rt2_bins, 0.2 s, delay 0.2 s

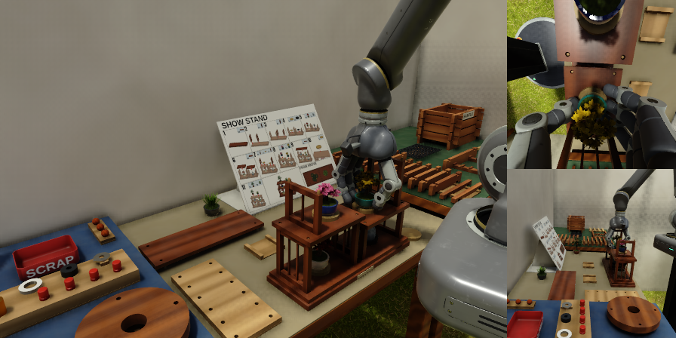R 361 -151 153, 0 0 -100, 98 -22 0, 44, tips 0 -34 176, 30 28 178, 0 33 178, -30 29 178. Base. Camera 61 625 524, 60 -72 -35, -78 -63 -3

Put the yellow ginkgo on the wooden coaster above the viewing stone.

0 128 128 128 128 128 128 163 128 124 128 128 133 128 128 132 128 128 133 128 128 128 128
